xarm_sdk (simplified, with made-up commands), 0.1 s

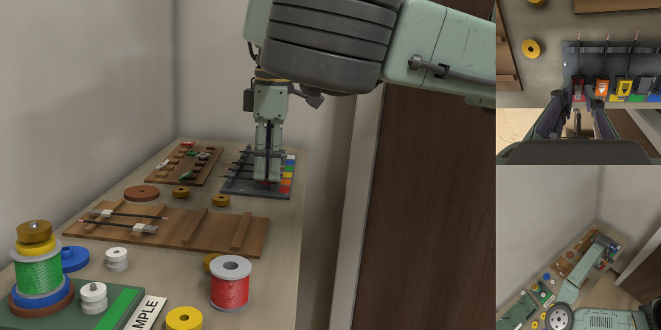R 584 -70 47, 0 0 -100, 14 -99 0, 20. Base. Camera 420 617 276, 27 -91 -30, -96 -29 4
arm.set_servo_cartesian([583.5, -69.9, 46.7, 179.9, 0.0, 8.2])
arm.set_gripper_position(145)
base.move(0.0, 0.0, 0.0)

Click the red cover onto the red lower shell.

arm.set_servo_cartesian([605.6, -87.3, 59.3, 179.9, 0.0, 8.4])
arm.set_gripper_position(186)
base.move(0.1, 0.0, 0.0)
